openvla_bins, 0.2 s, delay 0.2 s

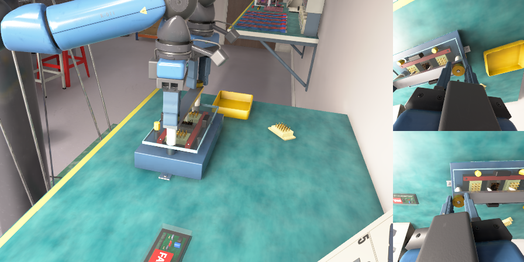R -50 -31 707, -7 89 46, 7 -45 89, 28. L 2 -128 902, -6 89 45, 68 -29 67, 34. Base. Camera 425, 6 -89 -45

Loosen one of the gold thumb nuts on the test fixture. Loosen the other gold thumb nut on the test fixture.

128 128 128 128 128 128 121 128 128 128 128 128 128 113 128 128 128
